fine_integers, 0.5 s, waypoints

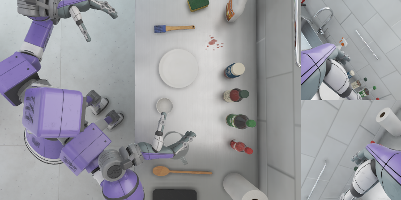R 359 -347 1371, 97 21 -10, 16 -92 -36, 96, tips 15 -12 123, 21 106 124, 4 106 125, -13 107 122. L 412 48 1344, 2 -98 -18, -99 -4 12, 96, tips 15 12 123, 21 -106 124, 4 -106 125, -13 -107 122. Camera 350 -255 2036, 1 3 -100, 71 -70 -2
35878,-34708,137073,-20718,1661,-18079,9600,1496,-1204,12306,2111,10564,12424,396,10632,12533,-1253,10668,12163,41190,4846,134351,14179,-12267,10473,9600,1503,1197,12309,2112,-10563,12424,396,-10617,12530,-1257,-10691,12154

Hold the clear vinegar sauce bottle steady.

51012,-40035,125218,-20273,-526,-17109,9600,1492,-1200,12307,2112,10562,12425,393,10631,12533,-1256,10666,12164,41160,4883,134353,14164,-12268,10471,9600,1503,1197,12309,2112,-10563,12425,396,-10617,12530,-1257,-10691,12154
